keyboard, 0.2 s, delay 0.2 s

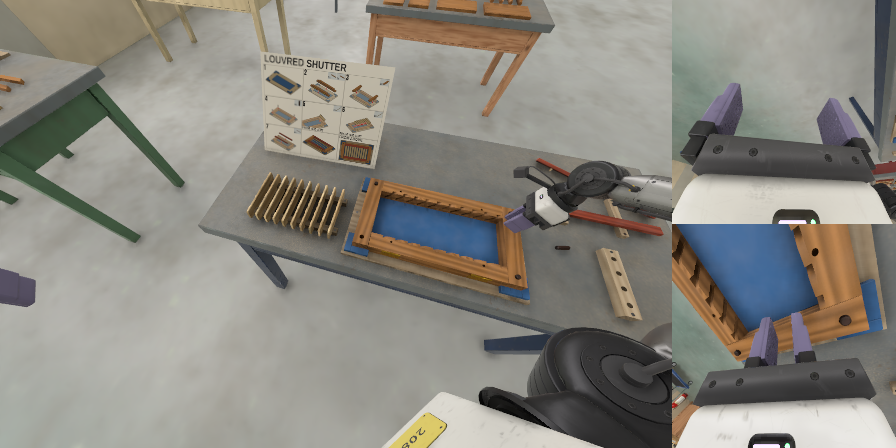R 473 513 302, -37 93 -3, 54 24 81, 21. L -457 298 42, 0 100 0, 84 0 55, 94. Base. Head -33 60. Camera 588, 0 87 50, 100 0 0

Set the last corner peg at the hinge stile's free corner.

R> d32 f1 s5 i2 q4 j6
